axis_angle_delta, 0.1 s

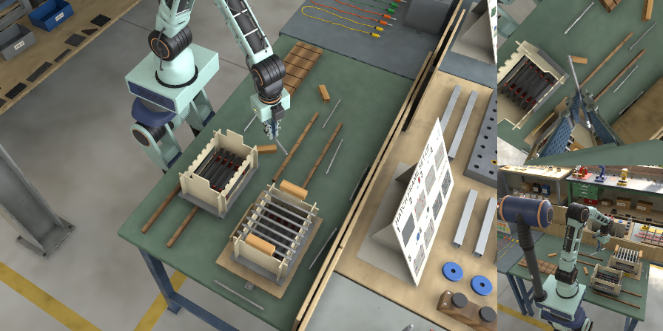R 450 -85 229, 1 14 -99, 51 85 13, 7. Base. Camera 797 -844 1231, -28 50 -82, 87 49 0

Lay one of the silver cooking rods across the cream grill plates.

position: -3.8 -1.4 1.8; rotation: 0.13 -0.12 0.98 9.1; gripper: 0.0
base: 0.0 0.0 0.0
